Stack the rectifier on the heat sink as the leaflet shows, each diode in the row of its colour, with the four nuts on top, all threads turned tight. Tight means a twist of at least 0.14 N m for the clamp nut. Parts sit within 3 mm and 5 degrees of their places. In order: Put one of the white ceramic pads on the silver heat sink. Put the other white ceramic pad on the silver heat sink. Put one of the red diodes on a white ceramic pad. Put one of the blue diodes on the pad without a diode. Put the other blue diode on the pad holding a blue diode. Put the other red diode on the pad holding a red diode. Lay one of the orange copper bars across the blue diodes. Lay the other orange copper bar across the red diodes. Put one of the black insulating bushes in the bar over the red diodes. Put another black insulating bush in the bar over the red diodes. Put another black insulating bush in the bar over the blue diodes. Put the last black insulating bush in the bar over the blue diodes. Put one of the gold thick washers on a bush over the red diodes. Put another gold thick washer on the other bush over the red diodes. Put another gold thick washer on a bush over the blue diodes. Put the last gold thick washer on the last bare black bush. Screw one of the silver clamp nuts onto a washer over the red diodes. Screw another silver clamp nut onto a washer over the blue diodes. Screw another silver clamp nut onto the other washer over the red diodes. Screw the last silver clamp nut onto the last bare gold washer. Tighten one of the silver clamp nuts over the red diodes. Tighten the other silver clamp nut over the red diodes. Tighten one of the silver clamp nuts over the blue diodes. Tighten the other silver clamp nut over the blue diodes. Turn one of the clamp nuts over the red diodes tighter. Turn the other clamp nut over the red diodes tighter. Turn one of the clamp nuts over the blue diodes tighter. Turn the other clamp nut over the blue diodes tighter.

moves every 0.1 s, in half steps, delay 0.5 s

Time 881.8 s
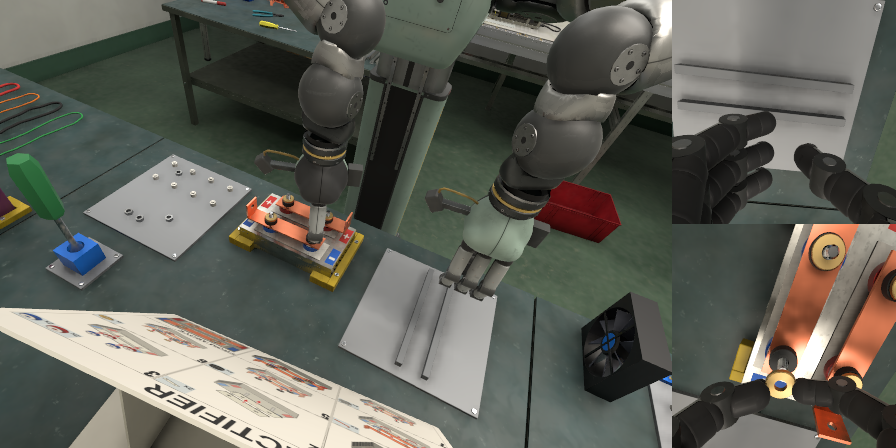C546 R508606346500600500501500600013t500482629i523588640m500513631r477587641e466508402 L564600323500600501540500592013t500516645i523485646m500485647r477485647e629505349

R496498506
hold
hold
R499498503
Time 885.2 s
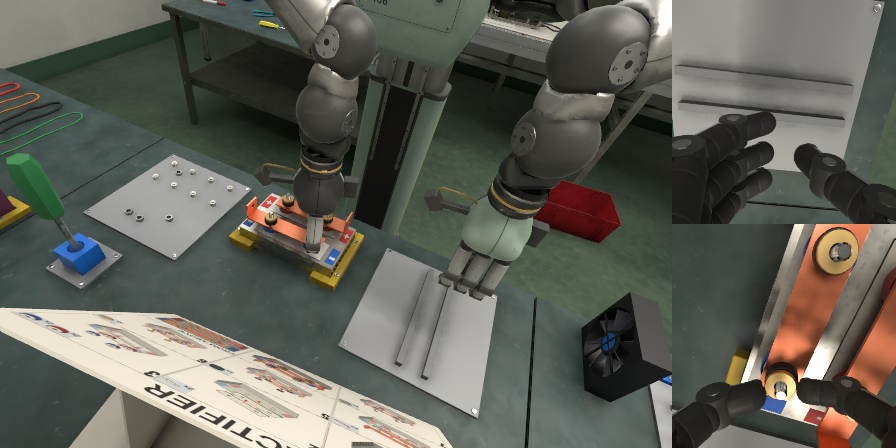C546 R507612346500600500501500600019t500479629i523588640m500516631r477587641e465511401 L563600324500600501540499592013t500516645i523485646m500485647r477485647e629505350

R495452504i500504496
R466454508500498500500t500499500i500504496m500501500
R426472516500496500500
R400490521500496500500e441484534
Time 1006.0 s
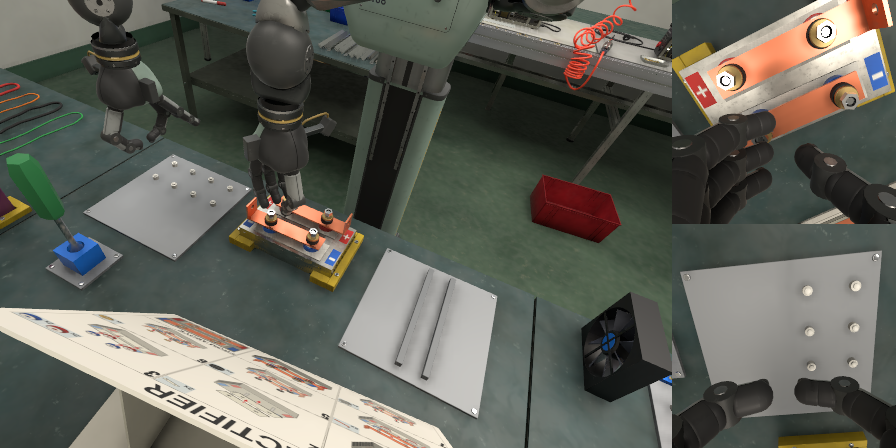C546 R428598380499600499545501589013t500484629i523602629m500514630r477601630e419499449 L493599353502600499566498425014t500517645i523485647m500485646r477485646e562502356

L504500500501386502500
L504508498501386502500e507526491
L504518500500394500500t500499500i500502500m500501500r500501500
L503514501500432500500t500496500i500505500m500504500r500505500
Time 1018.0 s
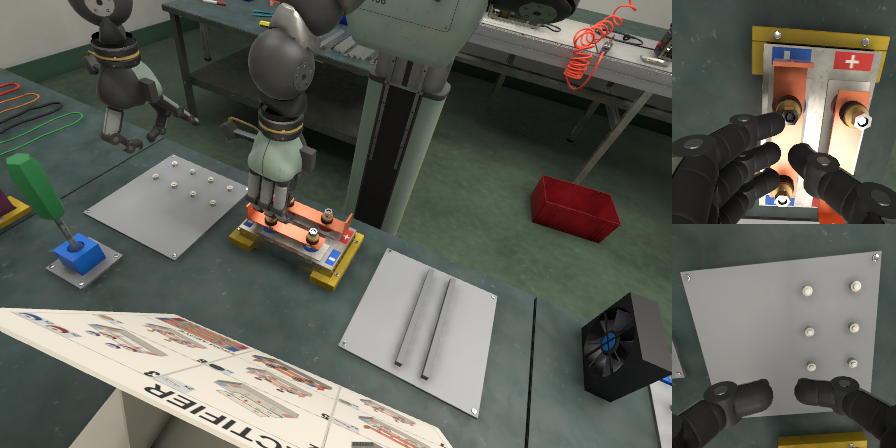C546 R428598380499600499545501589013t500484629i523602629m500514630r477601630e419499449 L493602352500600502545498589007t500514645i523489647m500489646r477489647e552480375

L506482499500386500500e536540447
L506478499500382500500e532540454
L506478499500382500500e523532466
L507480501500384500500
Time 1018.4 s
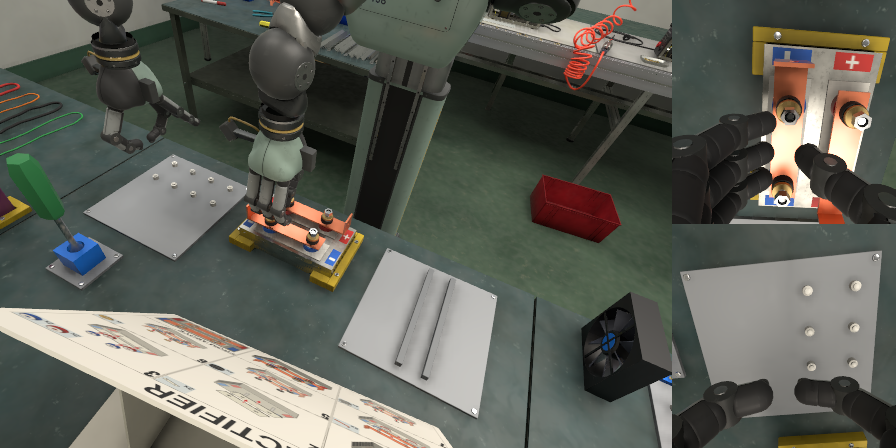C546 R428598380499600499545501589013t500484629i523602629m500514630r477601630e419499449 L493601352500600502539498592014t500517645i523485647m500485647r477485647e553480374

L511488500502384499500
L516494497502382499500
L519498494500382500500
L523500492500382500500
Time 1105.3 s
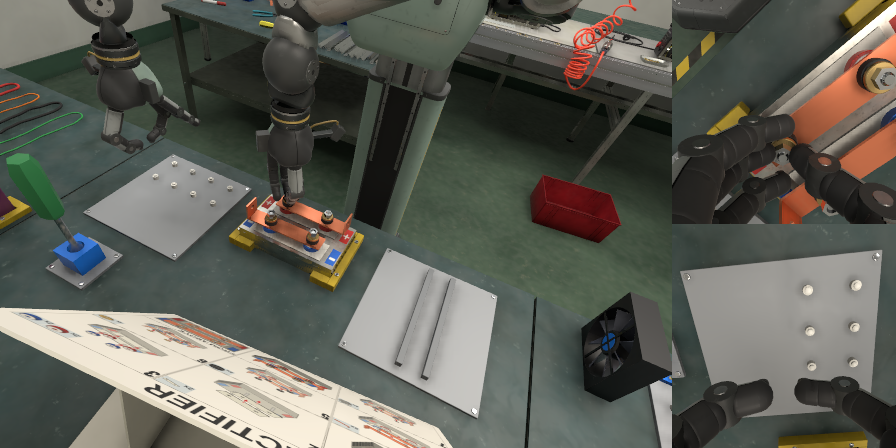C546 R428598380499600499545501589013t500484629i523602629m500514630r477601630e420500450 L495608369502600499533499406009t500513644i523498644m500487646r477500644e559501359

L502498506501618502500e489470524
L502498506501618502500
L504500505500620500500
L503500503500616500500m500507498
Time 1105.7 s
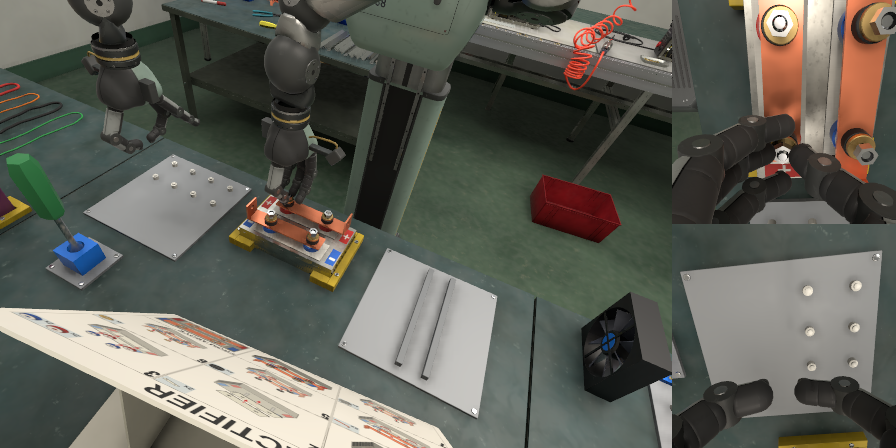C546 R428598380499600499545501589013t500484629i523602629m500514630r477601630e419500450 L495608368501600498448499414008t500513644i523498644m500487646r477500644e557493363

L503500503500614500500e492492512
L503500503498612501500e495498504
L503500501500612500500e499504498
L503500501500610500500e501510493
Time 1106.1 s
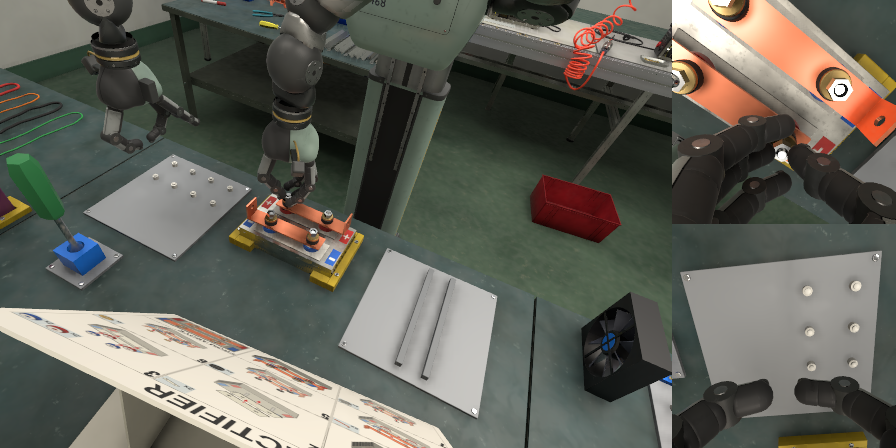C546 R428598380499600499545501589013t500484629i523602629m500514630r477601630e419500450 L495608369499600499400499499008t500512644i523498644m500486646r477500644e555486368

L502500499500610500500i500501500m500508497e498506496
L500500500500612500500t500497499m500505499e494504502
L500500500498616501500t500499500i500499500m500501500
L500500500499596503500t500501500m500499500r500499500
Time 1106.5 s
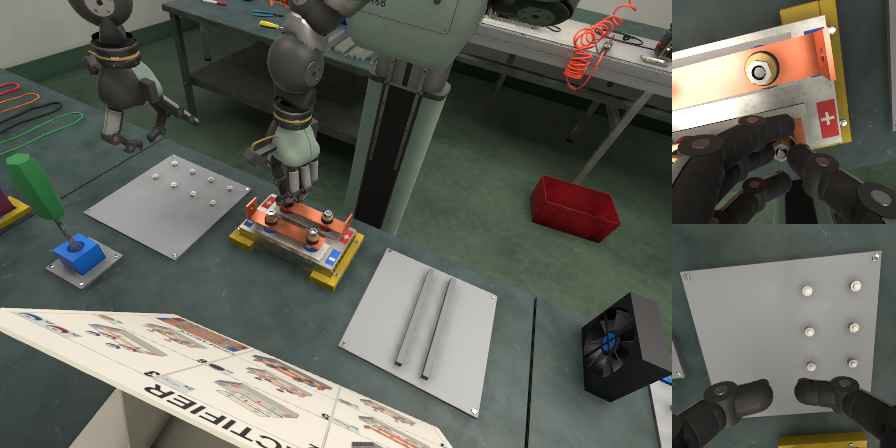C546 R428598380499600499545501589013t500484629i523602629m500514630r477601630e420500450 L495608369499600500434499575008t500511644i523498644m500486646r477500644e554483372

L500500500500550500500i500498500
L503500501500514500500t500501499i500498500m500499499r500498500
Li500498500r500498500
Lt500503500i500497500m500497500r500497500
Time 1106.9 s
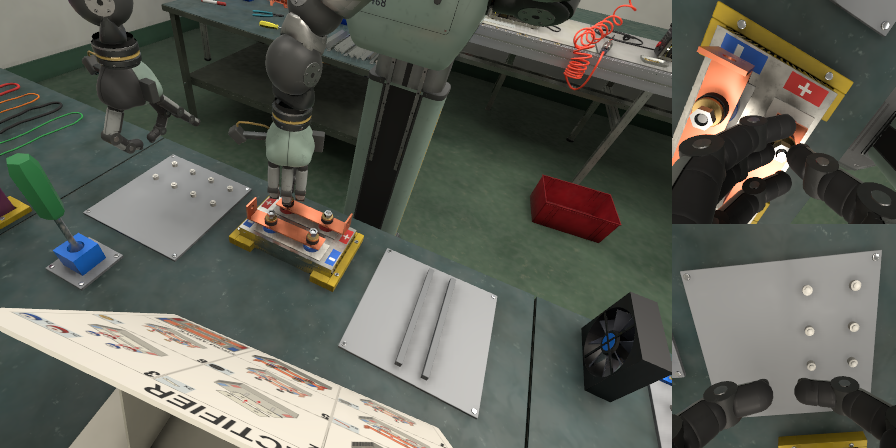C546 R428598380499600499545501589013t500484629i523602629m500514630r477601630e420500450 L495608369500600502512499599008t500512644i523498644m500486647r477500644e554483372

L503496501500476500500e508516479
L503492501500430500500m500499500
L504486500500396500500i500495501m500501500r500495501
L504480500500384500500i500493502m500502500r500491502
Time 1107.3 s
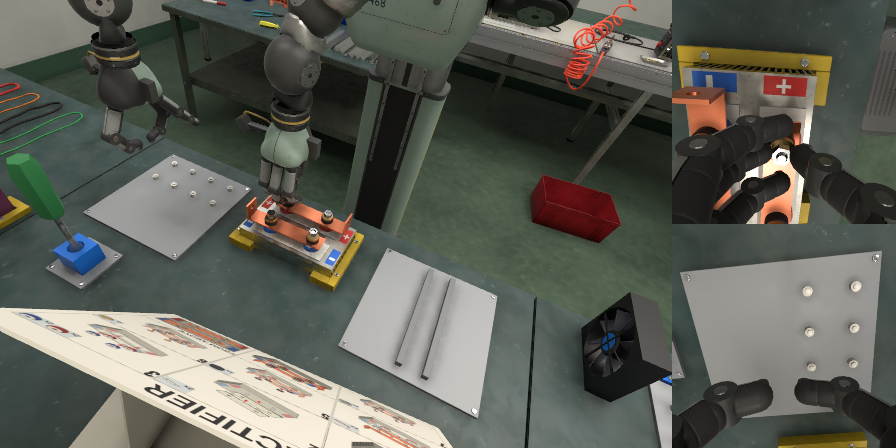C546 R428598380499600499545501589013t500484629i523602629m500514630r477601630e420500450 L495608369500600502544499590012t500513644i523496644m500484646r477499644e552482375

L503476501501384502500t500500501i500493502m500502500r500491502
L503478501501382502500m500502501r500493502
L501484497502380499500t500500501i500497501m500502500r500496501
L500492496502382499500
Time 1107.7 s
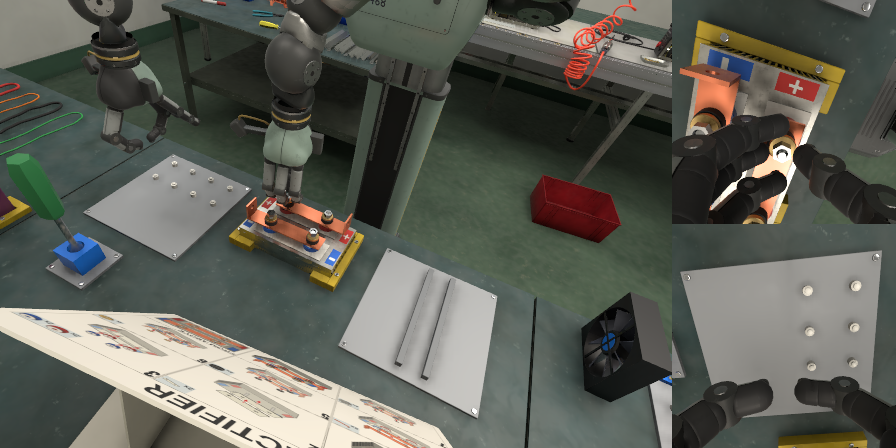C546 R428598380499600499545501589013t500484629i523602629m500514630r477601630e420500450 L495607369499600501510499599016t500516644i523494644m500482646r477496644e554484371

L499498492500384500500
L498498490500384500500i500499500
L497498488500382500500
L494498487500382500500
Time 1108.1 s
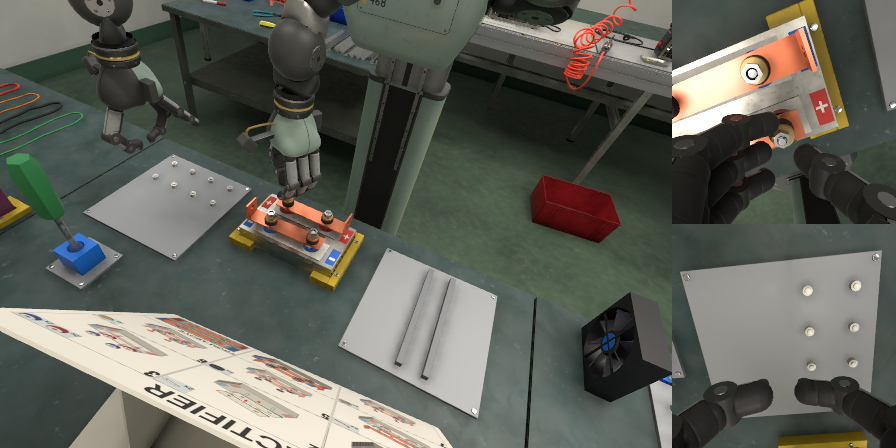C546 R428598380499600499545501589013t500484629i523602629m500514630r477601630e420500450 L495602369498600500428498570014t500516645i523487646m500484647r477487646e560487365

L494500487502384499500e489528496
L494500485502382499500e489518500
L493498483500382500500
L494498485500380500500
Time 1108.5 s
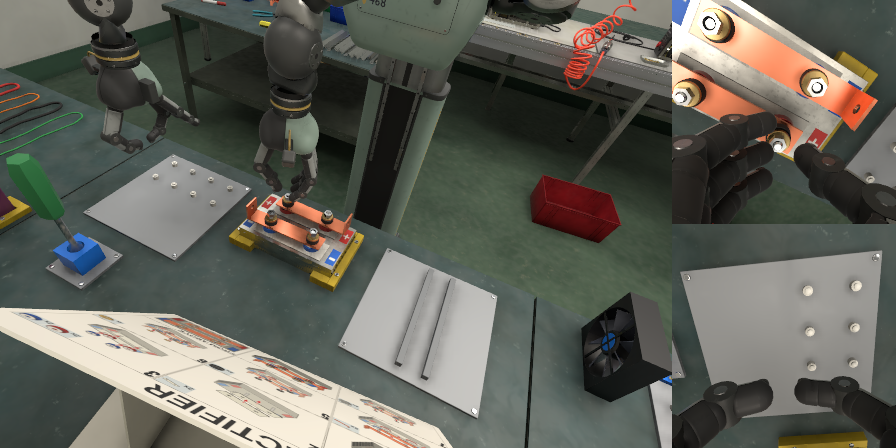C546 R428598380499600499545501589013t500484629i523602629m500514630r477601630e420500450 L494602367499600499401499488013t500516645i523485646m500485646r477486647e562495360

L496498485500382500500e488514503
L495498483500382500500e486500508
L494496485500382500500e486500508
L497500488500384500500e489506505
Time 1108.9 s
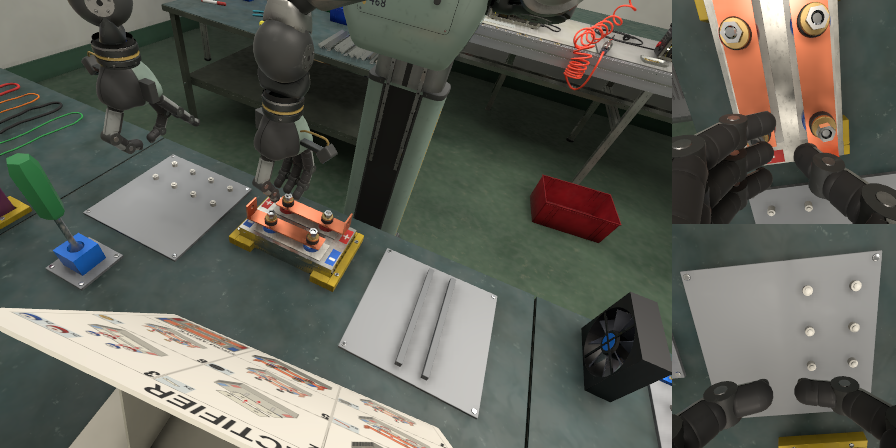C546 R428598380499600499545501589013t500484629i523602629m500514630r477601630e420500450 L491602363500600499447499416013t500516645i523485646m500485646r477485647e561500358

L496498486500380500500e491506504
L497498488500380500500e493506503
L499500492500384500500e496512500
L500504496500382500500e498520496
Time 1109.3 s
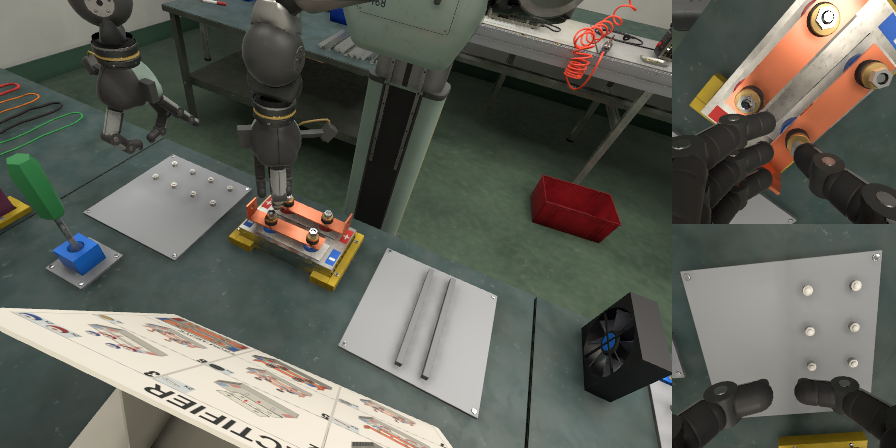C546 R428598380499600499545501589013t500484629i523602629m500514630r477601630e420500450 L490602359501600499533499406013t500516645i523485646m500485646r477485647e559504358

L501508497500384500500e500518496
L504516500500384500500e501526493
L504518500500382500500e504536489
L504522500500380500500e504544489
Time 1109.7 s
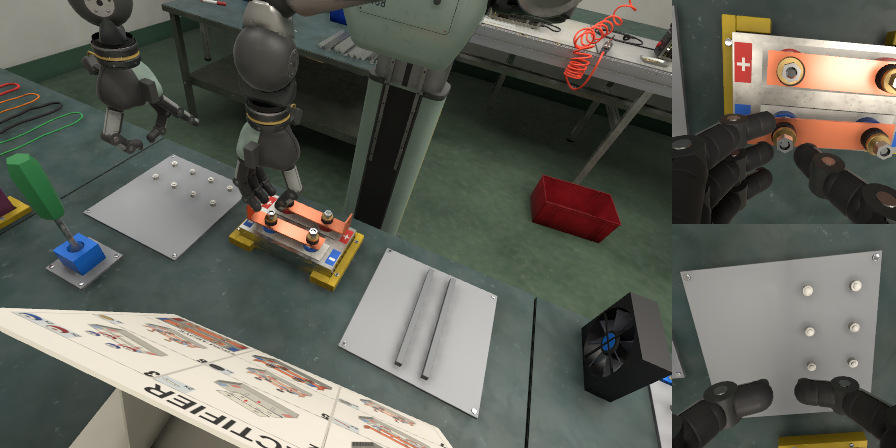C546 R428598380499600499545501589013t500484629i523602629m500514630r477601630e420500450 L488602357502600501590499457013t500516645i523485646m500485646r477485647e558504359

L502518499500406500500t500496500i500503500m500503500r500503500e503536492
L503510501500452500500t500495500i500505500m500505500r500505500e499514498
Lt500499500r500505500e498496501
L503500503498500501500i500505500m500499500r500505500
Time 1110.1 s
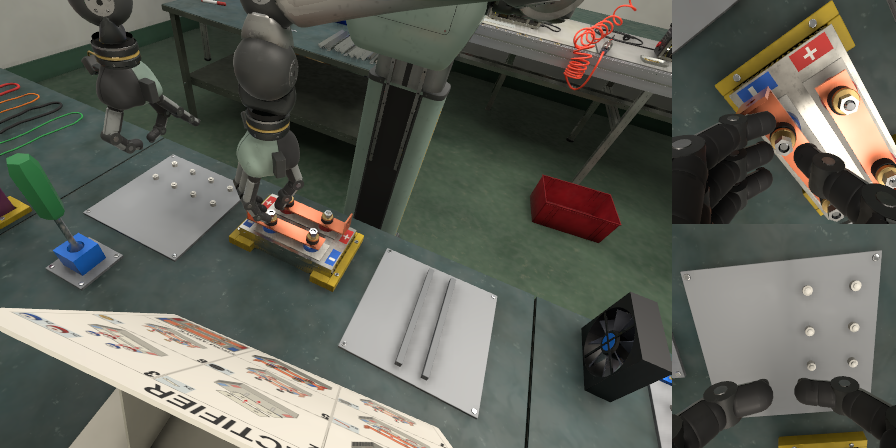C546 R428598380499600499545501589013t500484629i523602629m500514630r477601630e420500450 L488605356501600502584498554013t500516645i523485646m500485646r477485647e558508357

Li500505500r500505500
Li500505500m500500499r500505500
Lt500498499i500500499m500502499r500501500
L503498501500502500500t500494498i500501499m500504499r500501499
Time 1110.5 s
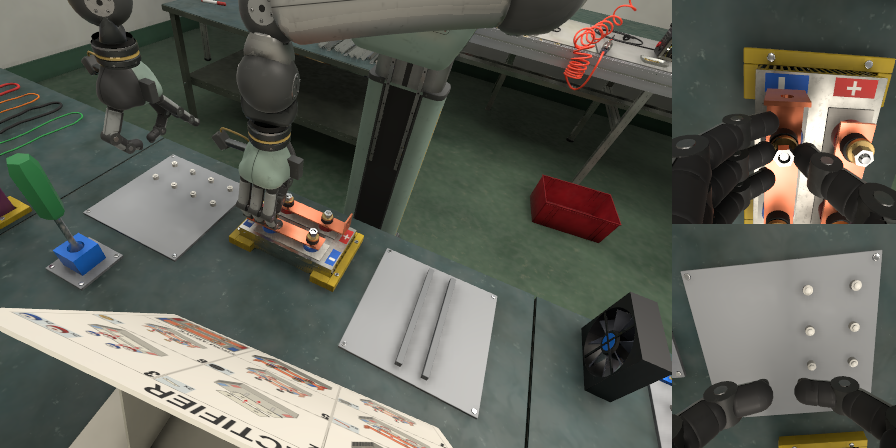C546 R428598380499600499545501589013t500484629i523602629m500514630r477601630e420500450 L488608356500600502544498590011t500515646i523488647m500486647r477488647e559515356

L503498501500508500500t500490496i500502498m500506498r500502498
L503498501500532500500t500488496i500504499m500507498r500504498
L502498499500574500500t500489496i500503499m500507498
L500496500500604500500e488470514
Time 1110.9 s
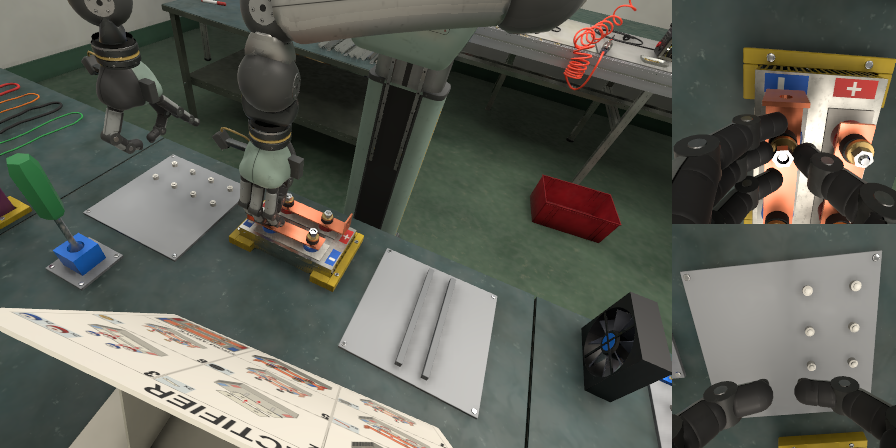C546 R428598380499600499545501589013t500484629i523602629m500514630r477601630e420500450 L488608356500600501544499590013t500515645i523493647m500485647r477493647e559514356

L500496500501616502500m500508497
L500498500501616502500i500501500
L498498501498618501500m500508498e486468517
L499496503498618501500m500507498
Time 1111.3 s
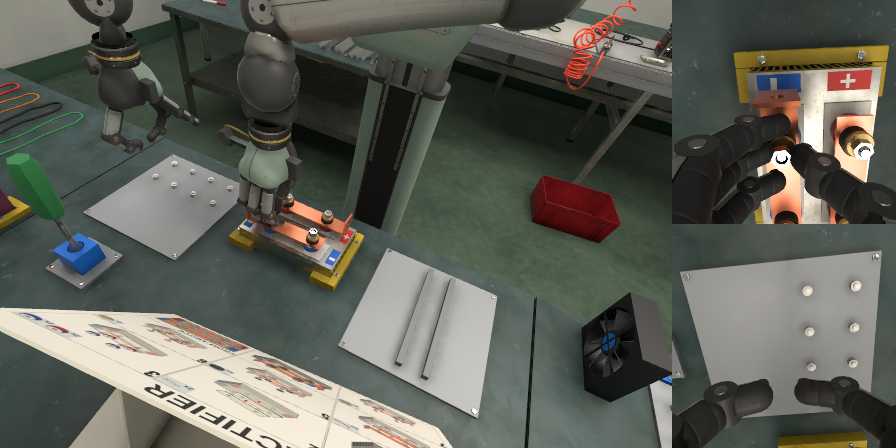C546 R428598380499600499545501589013t500484629i523602629m500514630r477601630e420500450 L488608356500600502560498580009t500513645i523496645m500485647r477496645e559514356

L499496503500620500500e483464522
L497498503500618500500
L498498505501618502500
L498496505501618502500e485466526
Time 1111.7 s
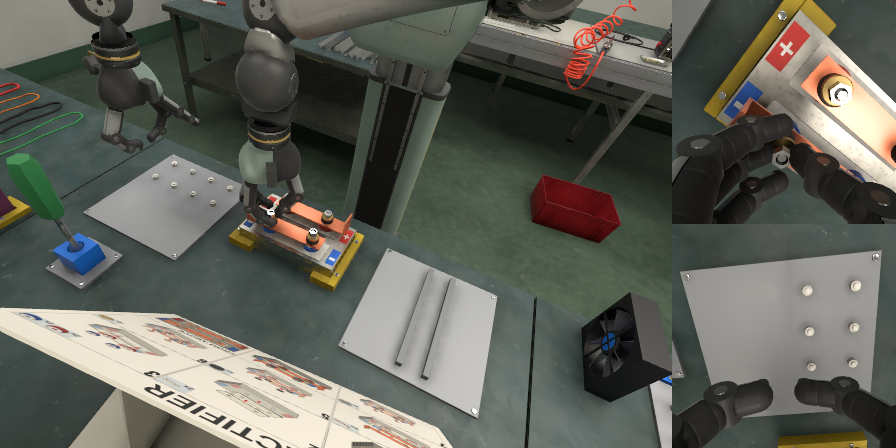C546 R428598380499600499545501589013t500484629i523602629m500514630r477601630e420500450 L488608356502600501600498507008t500512645i523497645m500486646r477498645e557508358

L498496505500616500500
L499496507500616500500e488482518
L501498506501614502500
L501498508501614502500e498494505
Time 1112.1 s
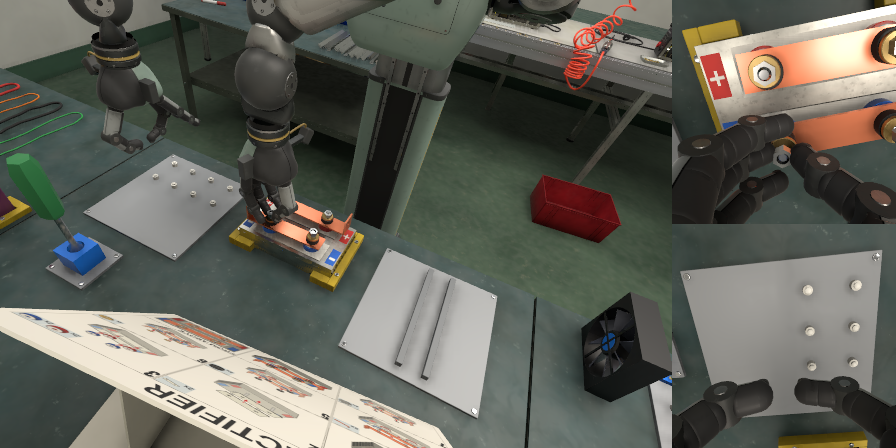C546 R428598380499600499545501589013t500484629i523602629m500514630r477601630e420500450 L489608356502600499567498426008t500513645i523497645m500487647r477498645e554500363

L503496507498612501500e500500500
L503498507500614500500e498500501
L502498506500612500500e499498503
L502498506500614500500e500500500
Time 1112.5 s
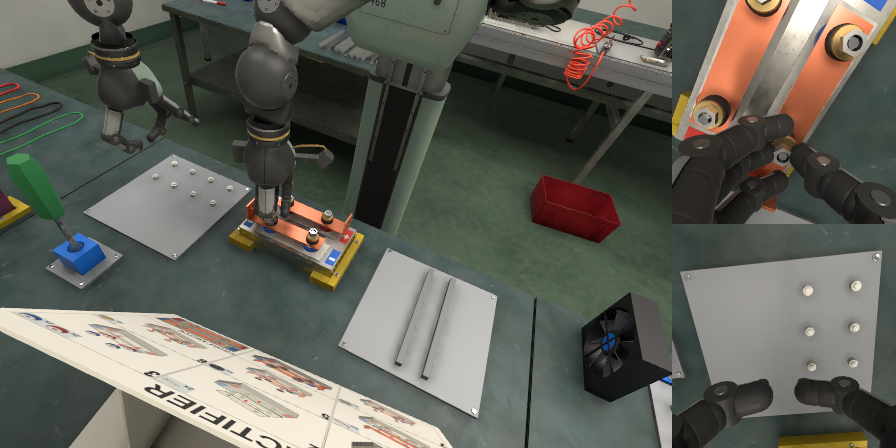C546 R428598380499600499545501589013t500484629i523602629m500514630r477601630e420500450 L489608355502600499497499400009t500513645i523497645m500487647r477498645e552493367

L504498505500612500500t500490496i500501500m500507498r500501500e499498503
L505498502500612500500m500508498e499498503
L503498503500612500500e498502501
L505498502500612500500e499504498
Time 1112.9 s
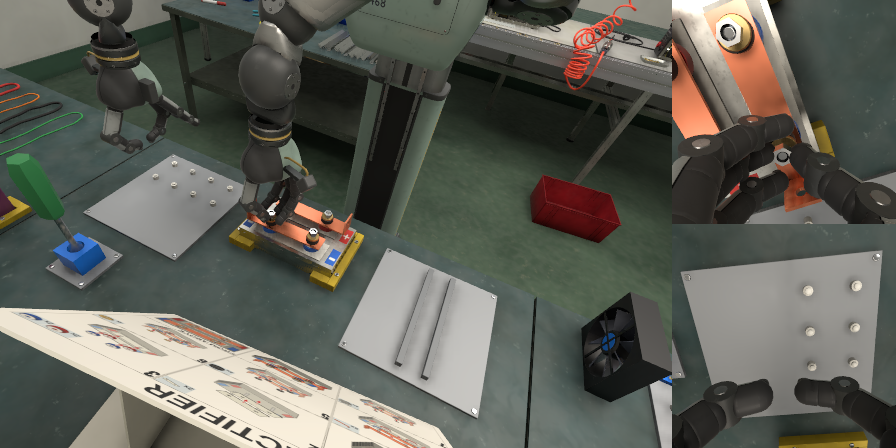C546 R428598380499600499545501589013t500484629i523602629m500514630r477601630e419500450 L488608355500600498423499436008t500513645i523497645m500487647r477498645e552491368

L504498500498612501500e496500502
L503498501498612501500e496502502
L502498499500612500500e497508499
L502498499500612500500m500509497r500501500
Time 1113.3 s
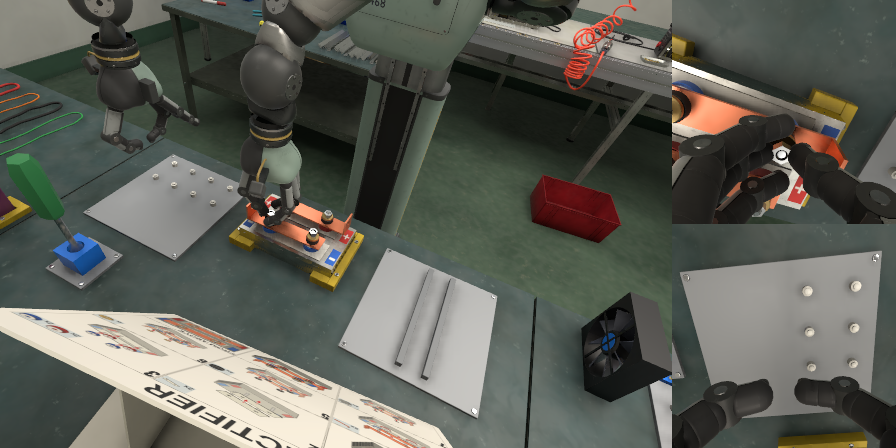C546 R428598380499600499545501589013t500484629i523602629m500514630r477601630e419500450 L488608356499600499404499527008t500512645i523498645m500486647r477498645e552490369

L502498499501614502500t500496499m500504499
L500498500501614502500t500501500m500499500r500499500
L500498500500580500500i500499500
L500498500498536501500m500499500r500498500
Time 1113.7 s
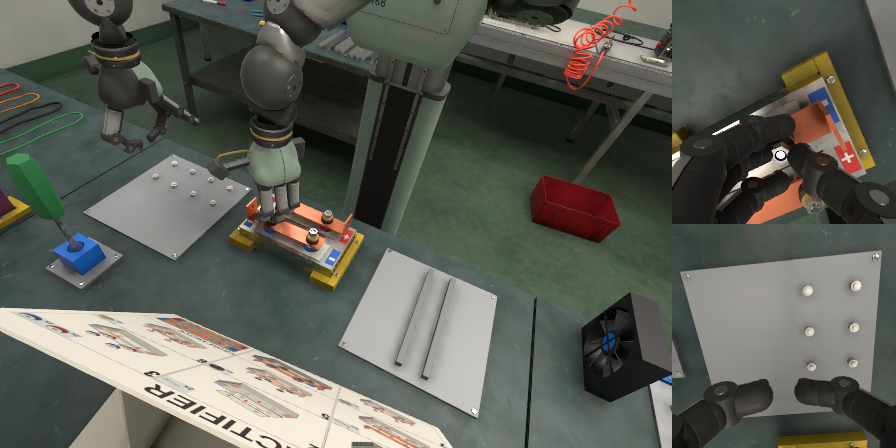C546 R428598380499600499545501589013t500484629i523602629m500514630r477601630e420500450 L488608356499600500457499590008t500511645i523498645m500485647r477498645e552490369

Lt500500499i500498500m500499500r500498500
Lt500501499i500497500m500498500r500497500
Lt500504499i500495500m500496500r500495500
L503498501500482500500m500497500e506514484
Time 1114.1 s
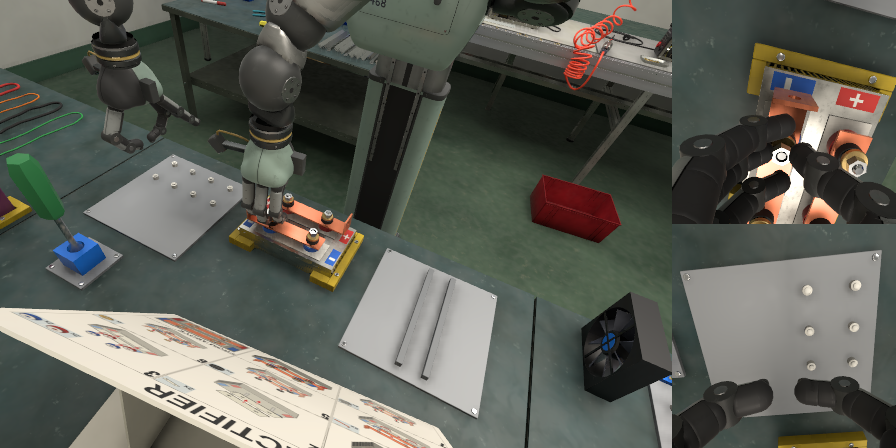C546 R428598380499600499545501589013t500484629i523602629m500514630r477601630e420500450 L488608356500600502537498593011t500513645i523498645m500485648r477499645e550487373

L503492501502436499500m500499499e521528463
L505488502503398501500t500501500i500495501m500502500r500495501e530536452
L506488499500382500500t500499500i500494501m500503499r500494501e528536458
L505490502500382500500i500494502m500503500r500494502
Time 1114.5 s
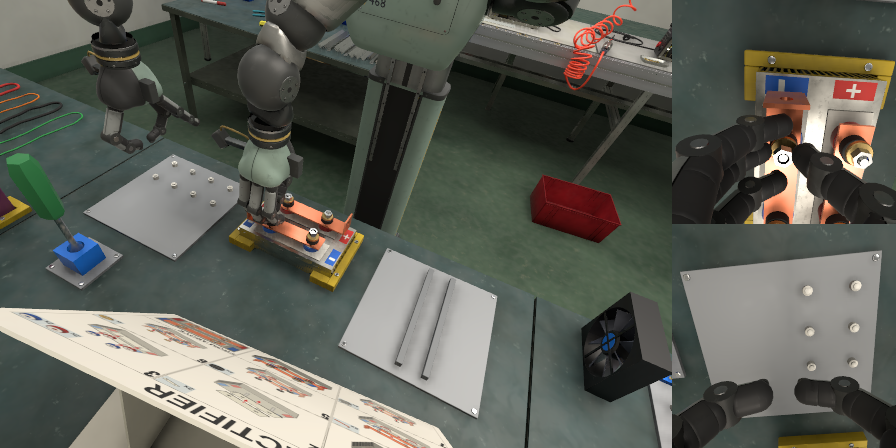C546 R428598380499600499545501589013t500484629i523602629m500514630r477601630e420500450 L488608356500600501544499590014t500515645i523496645m500483648r477496645e549486374

L503494503500384500500i500496501
L503496503500382500500r500497501
L503498503500384500500
L503500501502382499500i500499500
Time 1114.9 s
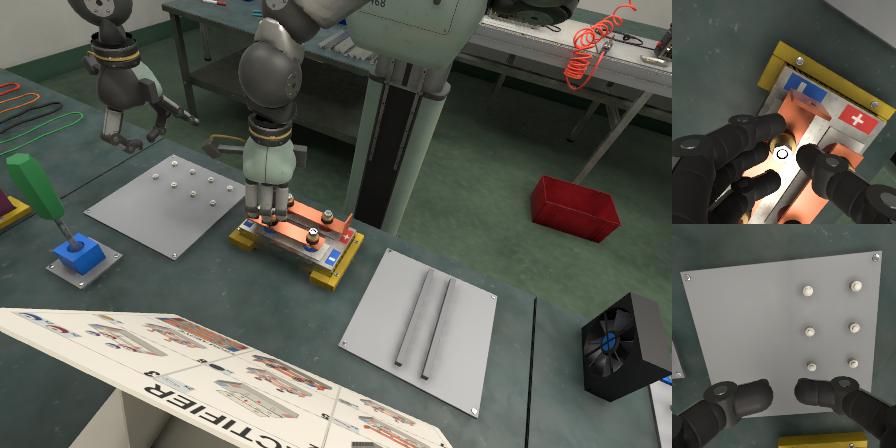C546 R428598380499600499545501589013t500484629i523602629m500514630r477601630e420500450 L488606356498600501490498599018t500518645i523491645m500482647r477491645e553490368

L503500501502384499500
L503498503500384500500e497530493
L503498503500384500500e497520497
L502498504500388500500
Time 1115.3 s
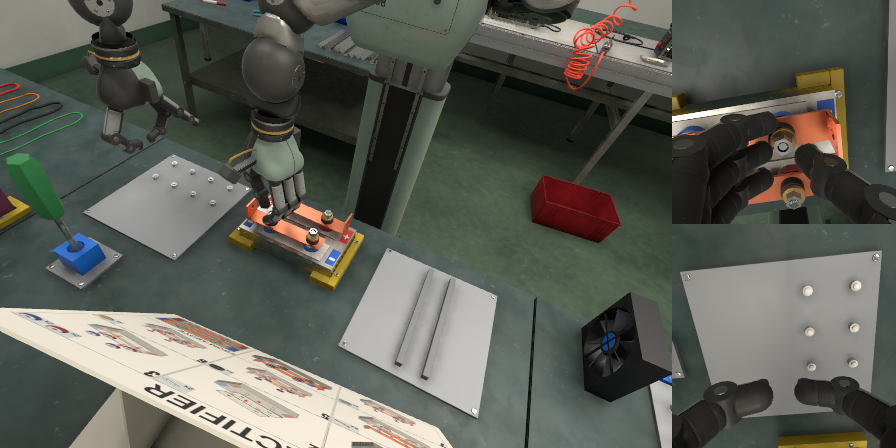C546 R428598380499600499545501589013t500484629i523602629m500514630r477601630e419500450 L488605356498600500423499564015t500517644i523486646m500484647r477486647e557497361

L501498502500386500500
L503500501500384500500e493522499
L503500501500384500500e491506504
L501498502500382500500e490498507
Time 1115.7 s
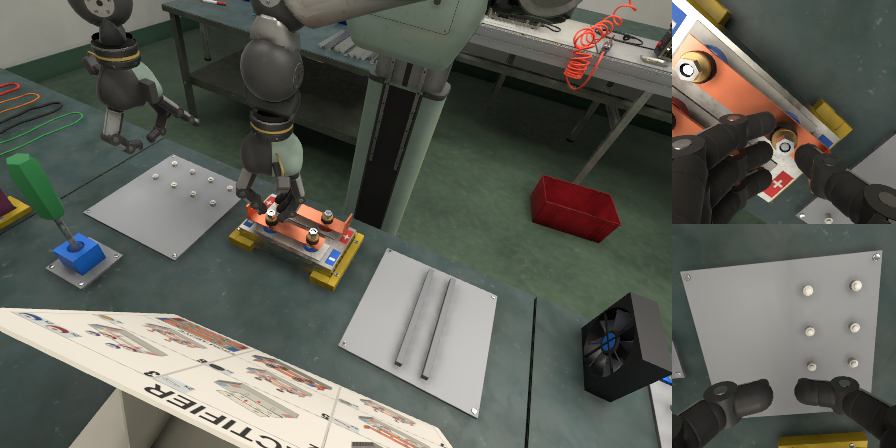C546 R428598380499600499545501589013t500484629i523602629m500514630r477601630e420500450 L488605356499600499402499479015t500517644i523485646m500484647r477485647e559504358

L503498501500384500500e492498506
L503498501500382500500e493498505
L503498501500382500500e493498505
L502498499500382500500e494506502
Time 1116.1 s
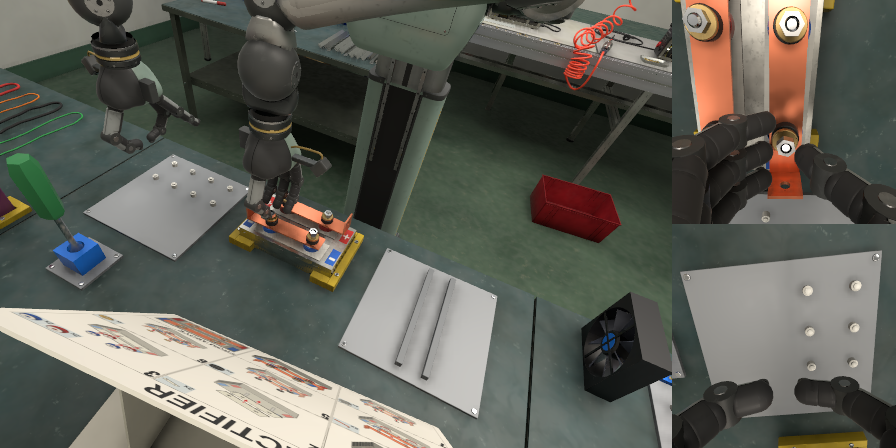C546 R428598380499600499545501589013t500484629i523602629m500514630r477601630e420500450 L488605356501600498464499407015t500517644i523485646m500484647r477485647e558509357

L502498499501386502500e499508498
L503498501501390502500e501510497
L503500501500388500500e501510497
L503500501500388500500e499512498
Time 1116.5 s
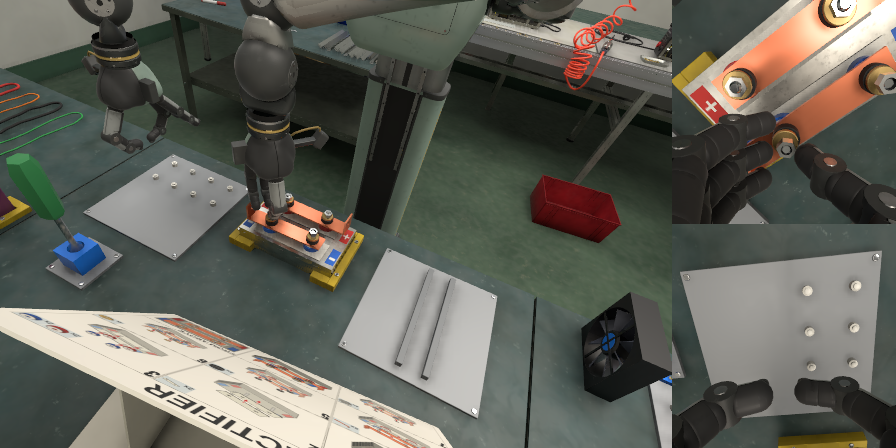C546 R428598380499600499545501589013t500484629i523602629m500514630r477601630e420500450 L488605356502600499550498413015t500517644i523485646m500484647r477485647e557508358

L504498500500388500500e502502499
L504500500500388500500
L504506500500386500500e505528491
L504518500501388502500i500501500m500502499r500502500
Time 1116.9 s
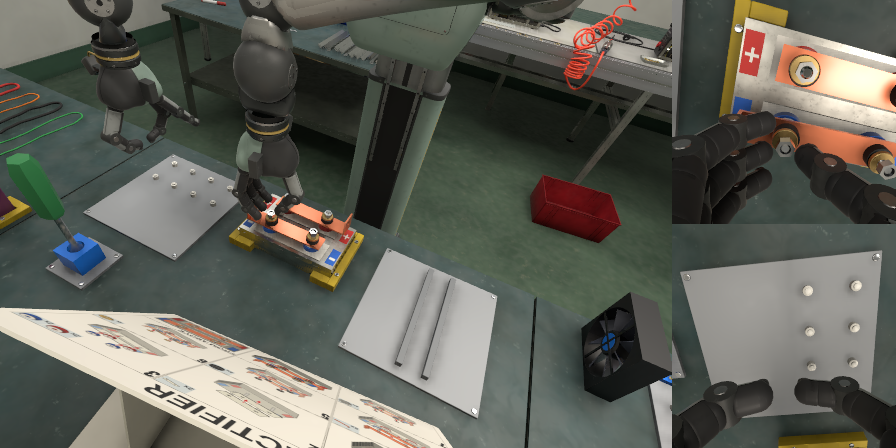C546 R428598380499600499545501589013t500484629i523602629m500514630r477601630e420500450 L488605356501600501598499482015t500517644i523485646m500484647r477485647e557509358

L504514500500428500500t500496501i500504501m500506500r500505500e502524495
L503506501500474500500i500504501r500505500e496502502
Lt500498500i500505500m500500499r500505500
Lt500501499i500507499m500499499r500506500
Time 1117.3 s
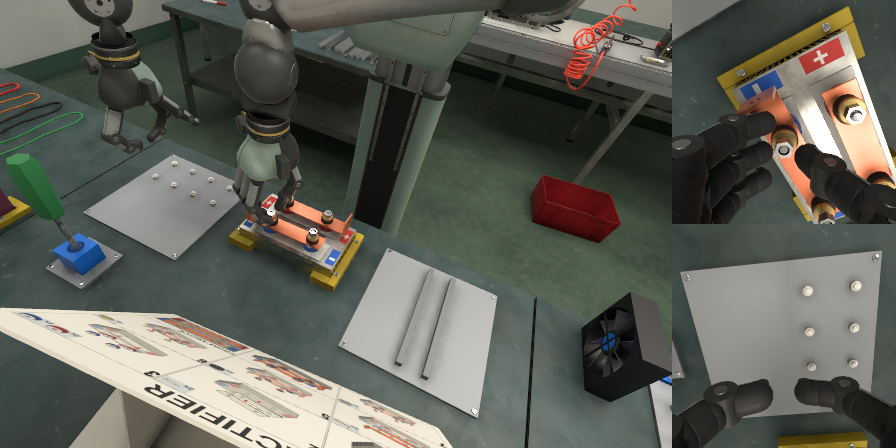C546 R428598380499600499545501589013t500484629i523602629m500514630r477601630e420500450 L488605356501600501578499563015t500517644i523485646m500484647r477485647e558511357

Li500506499r500506500
Lt500498500i500501500m500501500r500501500
L503498501t500494498i500500499m500503499r500501498
L503498503500506500500t500493498i500500499
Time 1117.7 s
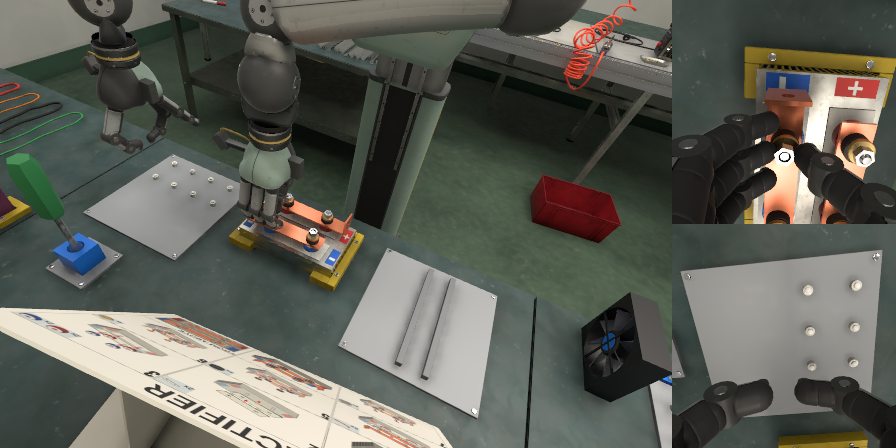C546 R428598380499600499545501589013t500484629i523602629m500514630r477601630e420500450 L488608356500600502544499590011t500516646i523488647m500487648r477489647e559515356

L503498501500516500500i500501499m500504499r500501499
L503498501500552500500t500494498
L501498502500592500500t500494498i500501500m500505499r500501500e489476511
L501498502500612500500t500493498
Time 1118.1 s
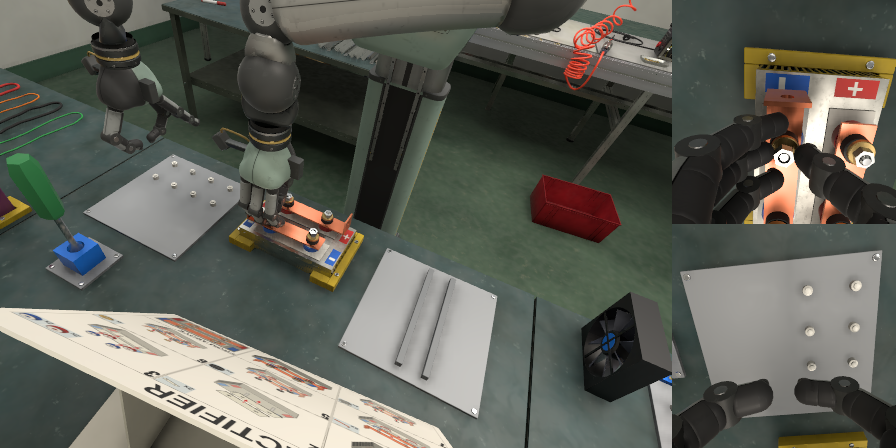C546 R428598380499600499545501589013t500484629i523602629m500514630r477601630e420500450 L488608356500600502544499590013t500516645i523493647m500486647r477494647e559515356

L501498502500616500500t500492497i500502499m500506498e486468517
L501498502501620502500t500491497m500507498r500502500
L499498503500618500500t500490496m500508497r500502499
L499498503498616501500i500502499r500502499e483468520
